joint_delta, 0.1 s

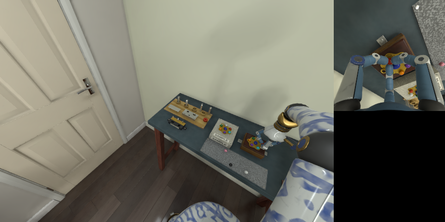R joints -1 40 -3 75 3 66 -119, 611 -8 56, -1 1 -100, -45 90 1, 9, tips 0 -12 133, 11 7 133, -11 6 133. Torso joints 518. Base. Camera 6 201 647, 58 44 -69, 61 -79 0

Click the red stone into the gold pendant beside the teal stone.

R500495501509499488497491t500509494i487492490m513493490 B500500500
